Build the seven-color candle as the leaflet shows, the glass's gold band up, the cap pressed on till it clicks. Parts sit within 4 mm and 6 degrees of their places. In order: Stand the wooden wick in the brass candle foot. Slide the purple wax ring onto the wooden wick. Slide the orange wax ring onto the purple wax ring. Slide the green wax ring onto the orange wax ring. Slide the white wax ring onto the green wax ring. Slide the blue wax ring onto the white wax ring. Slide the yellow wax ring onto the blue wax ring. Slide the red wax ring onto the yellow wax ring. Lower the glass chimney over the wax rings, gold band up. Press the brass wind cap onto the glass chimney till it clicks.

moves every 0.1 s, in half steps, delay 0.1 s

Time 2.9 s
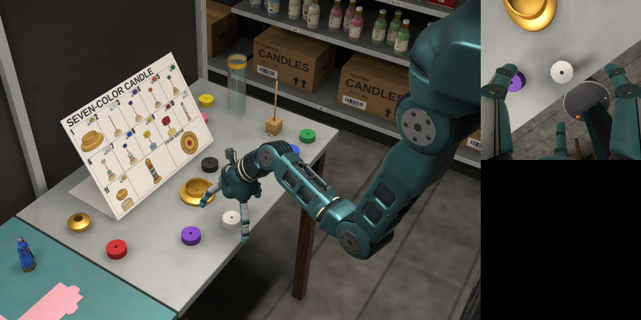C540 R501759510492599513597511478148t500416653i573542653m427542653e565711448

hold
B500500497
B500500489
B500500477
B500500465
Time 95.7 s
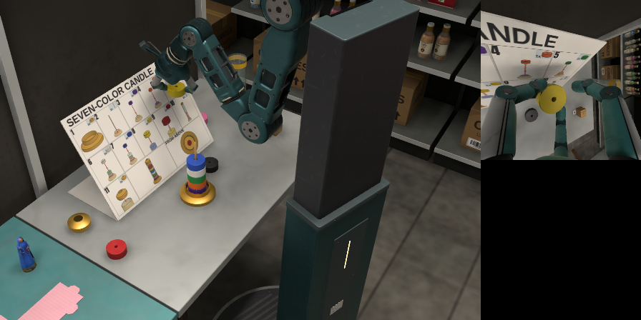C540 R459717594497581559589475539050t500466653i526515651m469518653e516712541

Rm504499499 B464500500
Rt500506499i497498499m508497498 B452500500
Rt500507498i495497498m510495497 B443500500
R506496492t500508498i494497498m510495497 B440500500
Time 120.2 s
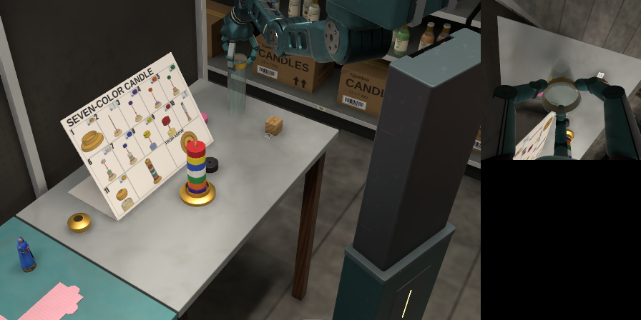C540 R501730645500600500566500425052t500467651i530517652m470517652e533668569

R500464500
R500448498
R500438500
R500436500
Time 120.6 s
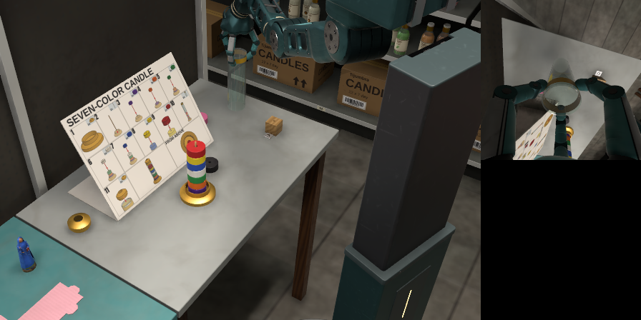C540 R501724645500600500566500425052t500467651i530517652m470517652e534669569

R500446500
R500460500
R500478500
hold
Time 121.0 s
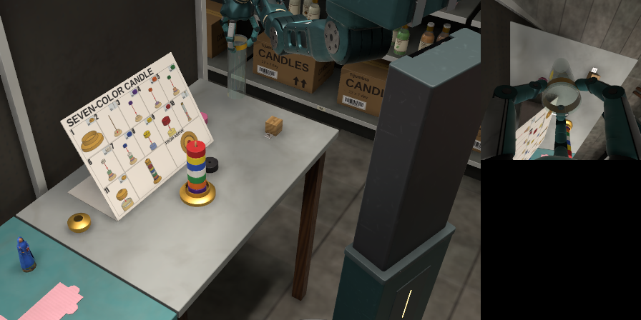C540 R501713645500600500566500425052t500467651i530517652m470517652e533667570

hold
R489492488500496500500
R478486476500492500500
R465482465500488500500
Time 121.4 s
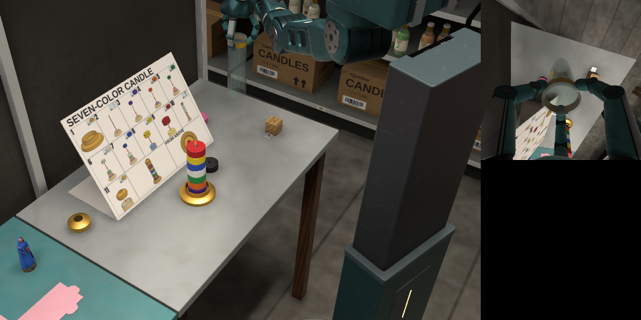C540 R500712644500600500567500426052t500467651i530517652m470517652e533667570

R462478459500486500500
R464480461498486500500
R473482469498490500500i471484486m529485486
R486490483i471484486m529485486
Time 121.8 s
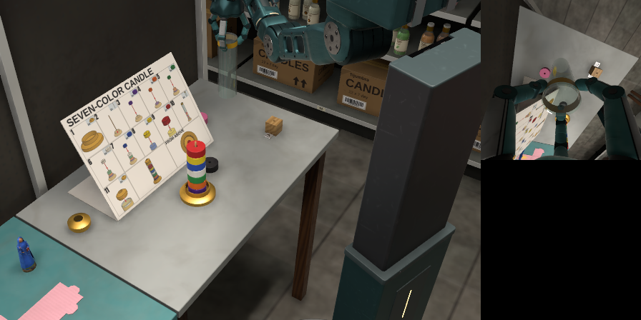C540 R494709638500600500573500432052t500467651i530517652m470517652e530670566

R495496495500498500500i471484486m529485486
Ri471485486m529485487
Ri471485486m529485487
Ri471485486m529485486 B499500500
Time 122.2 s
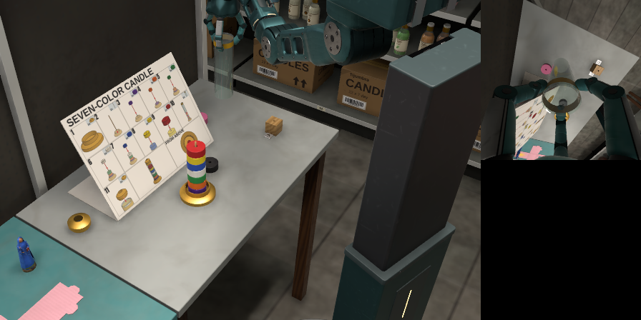C540 R491707635500600500575500434052t500467651i530517652m470517652e529671565

Ri471485486m529485486 B493500500
Ri471485486m529485486 B481500500
Ri471485486m529485486 B467500500
Ri471485486m529485486 B454500500
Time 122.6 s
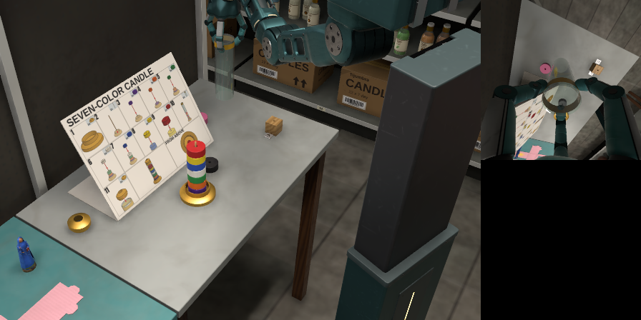C540 R492708633500600500575500434052t500467651i530517652m470517652e531671563

Ri471485486m529485486 B444500501
Ri471485486m529485486 B438500501
Ri471485486m529485486 B436500501
Ri471485486m529486486 B438500500
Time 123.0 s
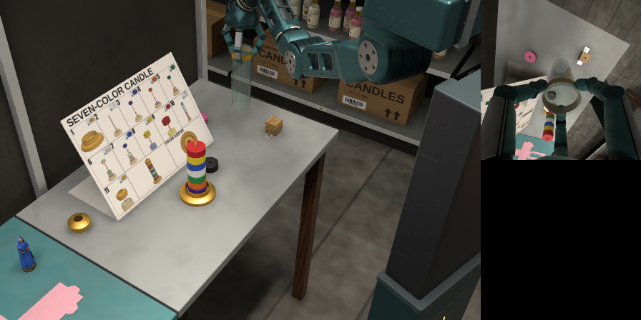C540 R507707615500600500576500434052t500467651i530517652m470517652e544671546

Ri471485486m529486486 B442500500
Ri471485486m529486486 B449500500
Ri471485486m529486486 B460500500
Ri471485486m529486486 B473500500
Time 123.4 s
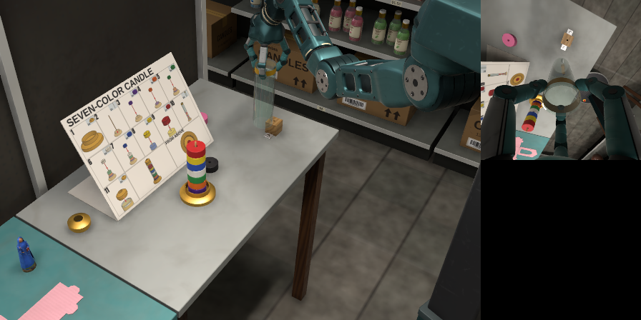C540 R522707595500600500576500434052t500467651i530517652m470517652e560671526

Ri471485486m529486486 B487500500
Ri471485486m529486487
Ri471485486m529486487
Ri471485486m529486487
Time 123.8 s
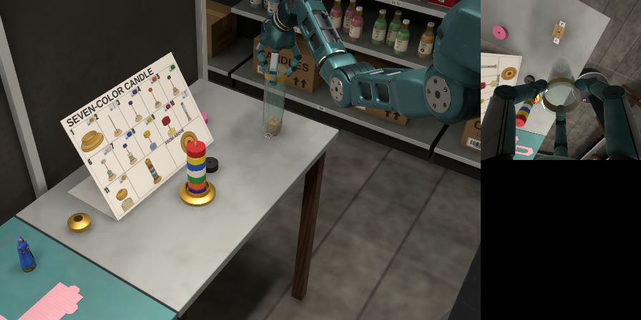C540 R527706589499600500576501434052t500467651i530517652m470517652e564671521

Ri471485486m529486486
Ri471485486m529486486
Ri471485486m529486487
Ri470485486m529486487
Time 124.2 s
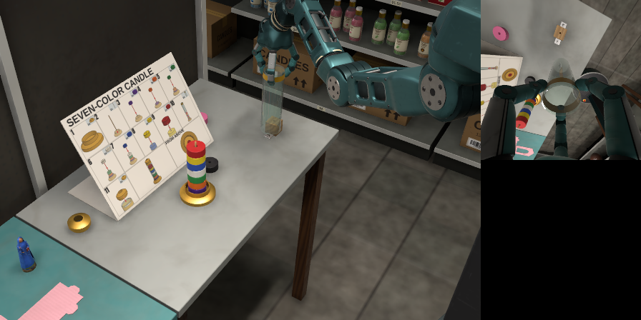C540 R526707590500600500576500435052t500467651i530517652m470517652e564671521

Ri470485486m529486487
Ri471485486m529486487
Ri471485486m529486487
R499494494500498500500i471485486m529486487
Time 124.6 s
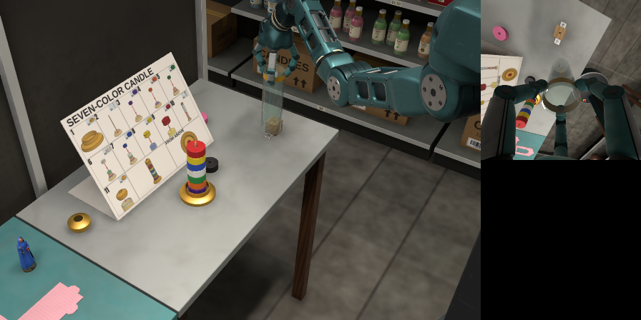C540 R526707590500600500576500434052t500467651i530517652m470517652e564671521

R488484484500494500500i471485486m529486487
R471474472500490500500i471485486m529486487
R454466459500484498500i471485486m529486487
R443458447500480498500i471485486m529486487
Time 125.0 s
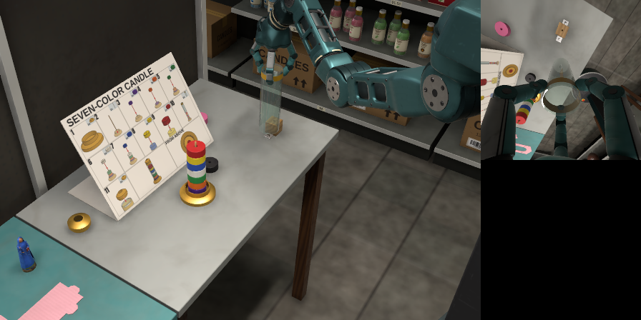C540 R523704587500600500578500437052t500467651i530517652m470517652e563671520

R437450438500478498500i470485486m529487487
R435448433498476498500i470485486m529487487
R437448432498476500500i470486486m529487487
R439448432498476500500i470486486m529487487
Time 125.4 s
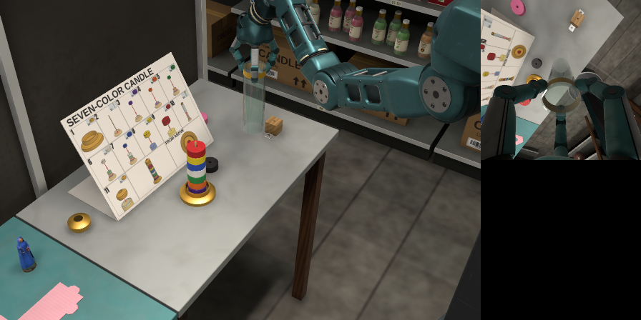C540 R510695575501600500587499451052t500467651i530517652m470517652e555670517

R439450432498476498500i470486486m530487487
R439452430500476498500i470486486m530487487
R438454428500478500500i470486486m530487487
R440460425500478500500i470486486m530487487
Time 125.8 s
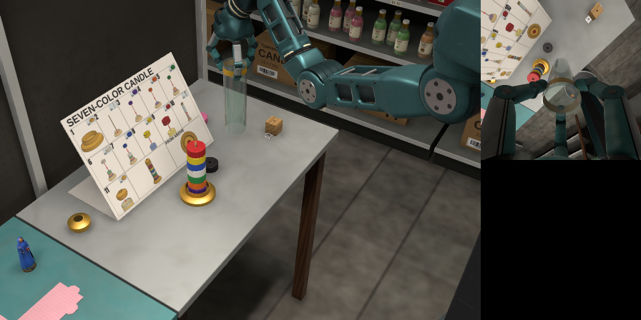C540 R498685561502600500594498467052t500467651i530517652m470517652e546666513

R438470426498478500500t500520493i470486486m530487487
R440482434498480500500i470486486m530487487
R447496446500484502500i470486486m530487487
R456504459501488504500i471486486m529487487
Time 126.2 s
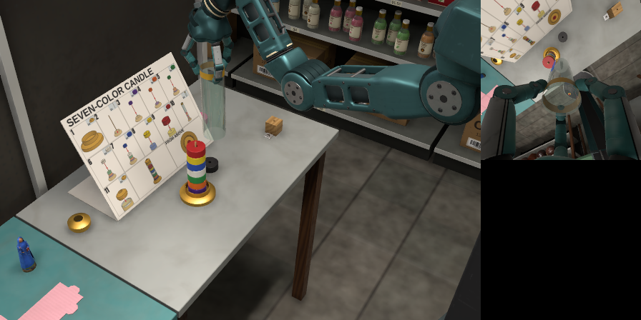C540 R484679546502600500598498482052t500467651i530517652m470517652e537663507

R467506473501492504500i471486486m529487487
R480506482498494502500i471486486m529487487
Ri471486486m529488487
R500500498i471486486m529488487
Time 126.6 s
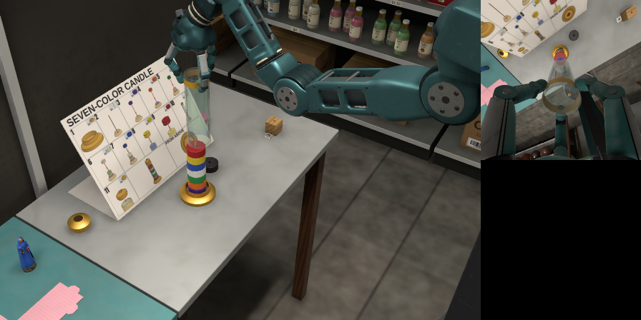C540 R477680539500600500599500489052t500467651i530517652m470517652e534663503

Ri471486486m529488487
Ri471486486m529488487
Ri471486486m529488487
Ri471486486m529488487
Ri471486486m529488487
Ri471486486m529488487
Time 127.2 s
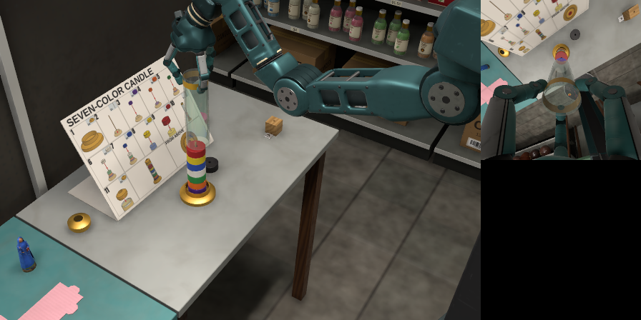C540 R477681539500600500599500489052t500467651i530517652m470517652e534663503

Ri471486486m529488487
Ri471486486m529488487
R497500505502500500500i471487486m529488487
R492506518i471487486m529488487
R490512527i471487486m529488487
R493522524i471487486m530488487
R495526513i470486486m530488487
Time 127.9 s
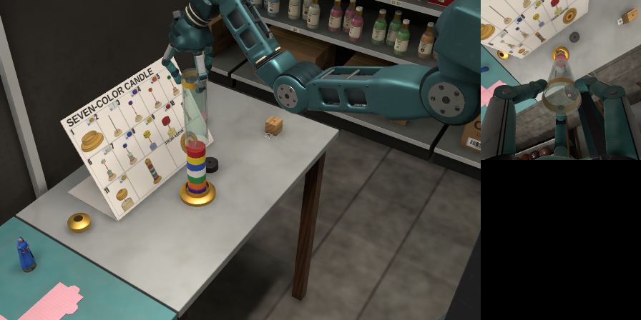C540 R475682542500600500599500489052t500467651i530517652m470517652e534662504

R499522504i470487486m530488487
R500512500i471487486m530488487
R502510500i471487486m530488487
R502518500i471487486m530488487
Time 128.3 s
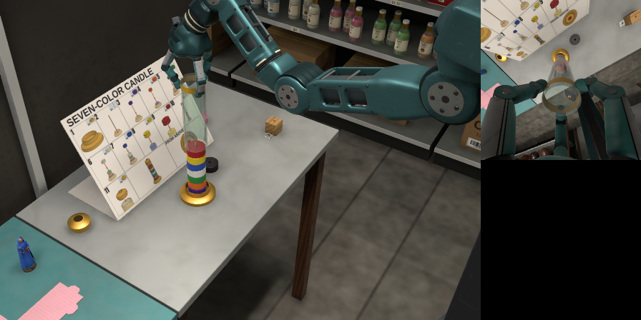C540 R474687544500600500599500489052t500467651i530517652m470517652e535663504

R500532500i471487486m530488487
R500544500i471487487m530488487
R500552498i471487487m530488487
R500556498i471487486m530488487
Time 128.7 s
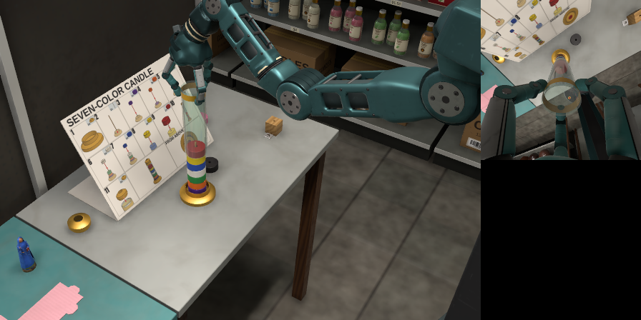C540 R474693544500600500599500489052t500467651i530517652m470517652e536667503

R500556498i471487486m530488487
R502556498i471487486m530488487
R502558500i470487487m530488487
R500558500i470487487m530488487
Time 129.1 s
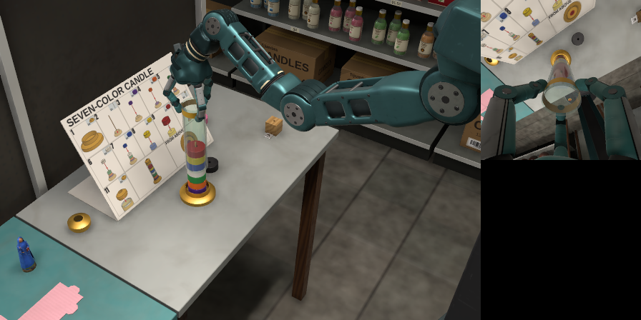C540 R474706544500600500599500489052t500467651i530517652m470517652e538672501

R500556500i470487486m530488487
R500550500i470487486m530488487
R502542500i471487486m530488487
R502530500i471487486m530488487
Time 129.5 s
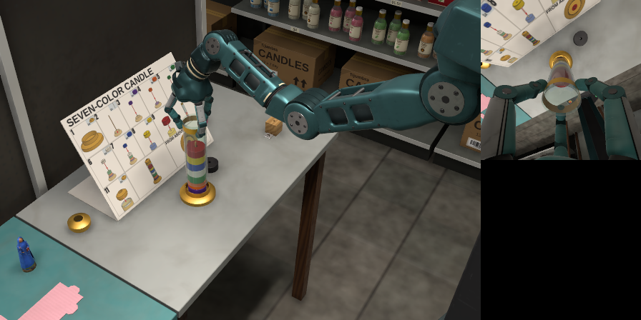C540 R474718544500600500599500489052t500467651i530517652m470517652e540676499

R500520500i470487486m530488487
R500516500i470487486m530488487
R500516498i470487486m530488487
R500514500t500512496i481492493m519493493
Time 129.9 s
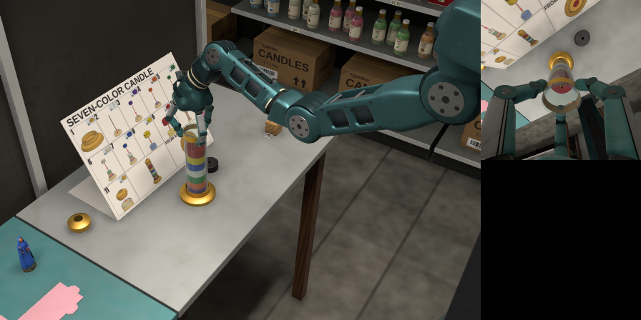C540 R474724544500600500599500489052t500467651i530517652m470517652e541677499

Rt500502499i497498499m503499499
R502500500t500499500i501500500m499500500
Rt500499500i501501500m499501500
Rt500498500i501501500m499501500
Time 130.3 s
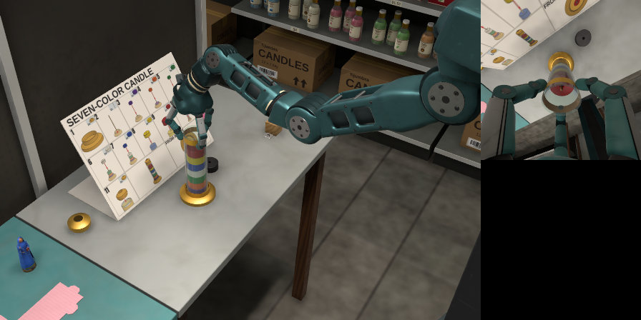C540 R474726544500600501599500489055t500465652i531518652m468518652e541678499

Rt500498500i502501500m498501500
Rt500493500i506503500m494503500
Rt500493500
hold
hold
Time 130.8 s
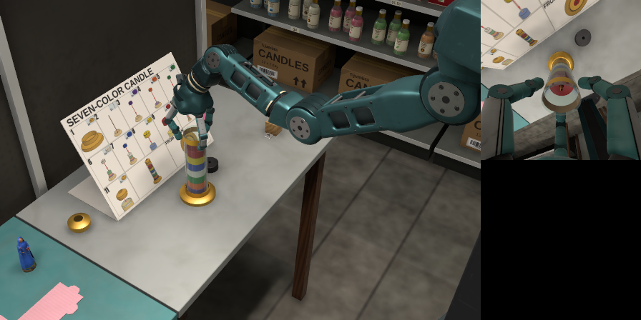C540 R474726544500600501599500489067t500458652i536521652m464521652e541678498

Rt500499501
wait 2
R500480500t500497500i503502500m497502500
R500460500
R500444498
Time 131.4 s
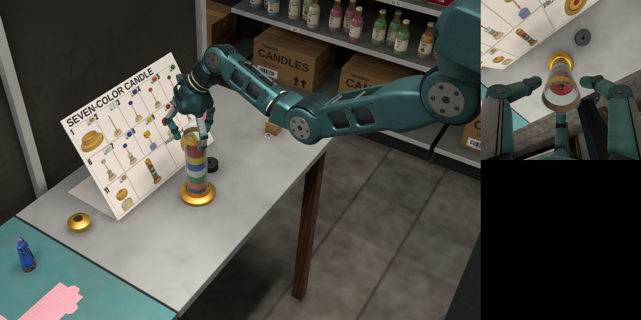C540 R474724544500600500599500489072t500455653i538522652m462522652e541678498

R501440487500498500500
R503448460500492500500
R507466431502486498500
R509488406502482498500m500500501
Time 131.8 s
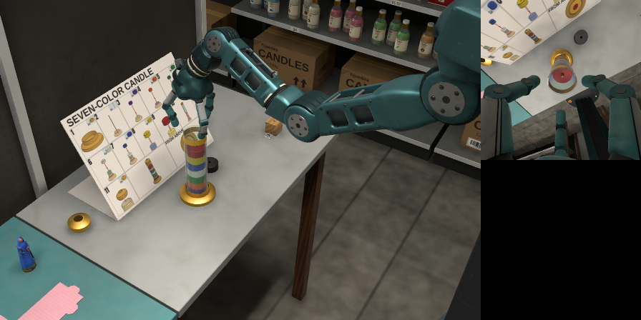C540 R475714542500600501600501490077t500453652i541523652m459523652e540677498

R511506393500482498500
R510520389498482498500
R508528391498482498500
R511530393500480498500
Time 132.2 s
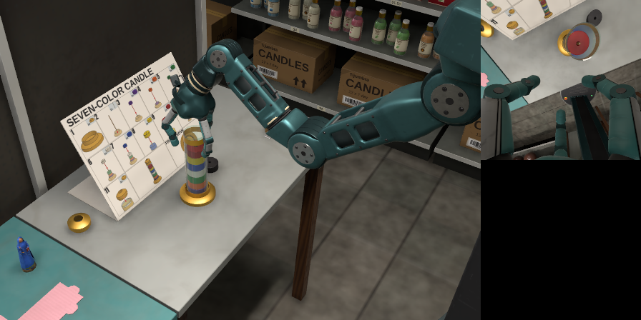C540 R476712522500600502600500503078t500453652i541523652m459524653e542687487

R513530395500480498500
R513528395498482498500
R514528392498482498500
R517526394498482498500
